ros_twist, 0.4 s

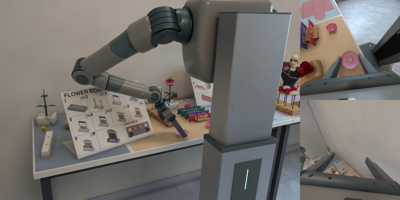R 658 -130 484, 51 79 -35, 76 -60 -25, 128. L 271 36 26, -10 -59 -80, -99 17 0, 69. Base. Camera -806 600 585, 90 -32 -31, -33 -94 1

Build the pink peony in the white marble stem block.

right_twist: {linear: {x: 0.000, y: 0.000, z: 0.000}, angular: {x: 0.00, y: 0.00, z: 0.00}}
right_gripper: {position: 0.128}
left_twist: {linear: {x: 0.074, y: -0.070, z: 0.174}, angular: {x: 0.00, y: 0.00, z: 0.25}}
left_gripper: {position: 0.064}
cmd_vel: {linear: {x: 0.000, y: 0.000}, angular: {z: 0.000}}
